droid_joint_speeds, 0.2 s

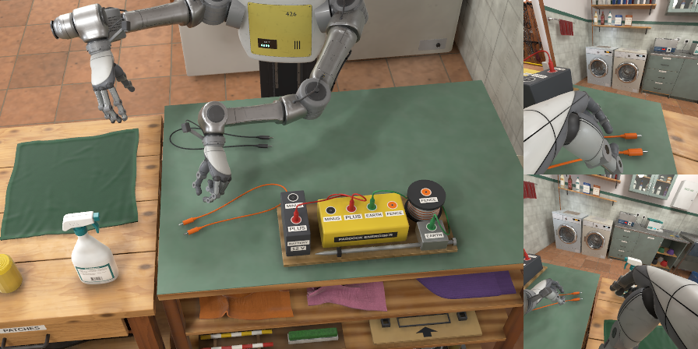R joints 81 70 -36 64 -89 85 -159, 703 -351 295, 0 37 -93, 100 0 0, 104, tips 9 -10 133, 25 112 135, 7 113 135, -11 113 131. L joints 81 4 -56 59 19 -83 123, 834 -142 70, 46 -41 -79, -69 -72 -3, 8, tips 17 -33 122, 19 -68 123, 6 -47 80, -11 -43 71. Torso joints 559. Base. Camera 1958 244 1459, -66 -12 -74, -14 99 -4

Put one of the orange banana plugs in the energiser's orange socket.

[0.00, 0.00, 0.00, -0.01, 0.00, 0.00, -0.01, 0.00, 0.000, 0.000, 0.000, 0.000, 0.000, 0.000, 0.000, 0.000, 0.000, 0.000, 0.000, 0.000, 0.08, -0.16, -0.09, -0.43, 0.01, 0.30, -0.03, 0.93, 0.000, 0.000, 0.000, 0.000, 0.000, 0.000, 0.000, 0.000, 0.000, 0.000, 0.000, 0.000, 0.000, 0.000, 0.000, 0.00]
